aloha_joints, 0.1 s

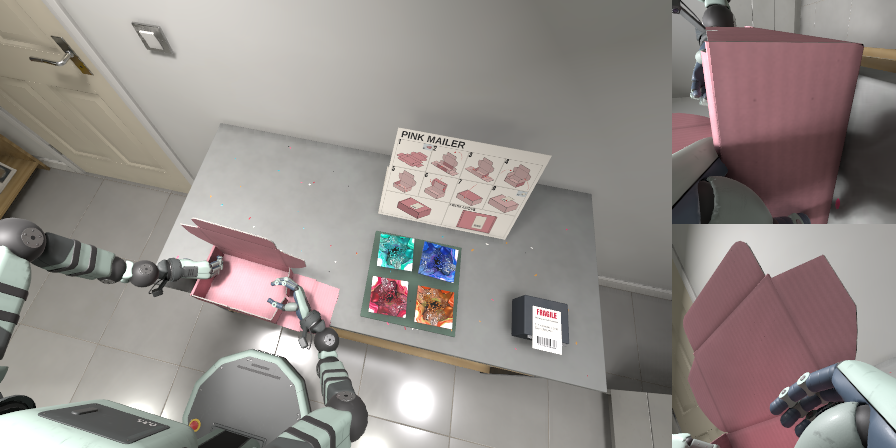R joints 32 35 75 59 -67 -36 -28, 428 -98 886, -2 100 0, 95 2 32, 34, tips 12 15 104, 18 62 106, 3 62 105, -11 63 102. L joints 90 23 11 97 -41 18 -139, 474 122 830, 63 -3 -77, 3 100 -1, 10, tips 10 -31 104, 17 -54 104, 4 -53 105, -11 -53 102. Torso joints 832. Base. Camera 290 -317 1819, 38 10 -92, 25 -97 0
[1.569, 0.394, 0.200, 1.701, -0.723, 0.310, -2.421, 0.12, 0.010, -0.031, 0.104, 0.017, -0.054, 0.104, 0.004, -0.053, 0.105, -0.011, -0.053, 0.102, 0.567, 0.615, 1.309, 1.038, -1.178, -0.636, -0.484, 0.43, 0.012, 0.015, 0.104, 0.018, 0.062, 0.106, 0.003, 0.062, 0.105, -0.011, 0.063, 0.102, 0.832, 0.000, 0.000, 0.000]

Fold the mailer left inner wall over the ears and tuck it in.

[1.521, 0.384, 0.207, 1.648, -0.729, 0.303, -2.425, 0.00, 0.014, -0.040, 0.101, 0.017, -0.054, 0.104, 0.004, -0.053, 0.104, -0.010, -0.053, 0.102, 0.543, 0.593, 1.335, 0.998, -1.180, -0.655, -0.460, 0.52, 0.005, 0.008, 0.103, 0.018, 0.062, 0.106, 0.003, 0.062, 0.105, -0.012, 0.064, 0.103, 0.830, 0.000, 0.000, 0.000]
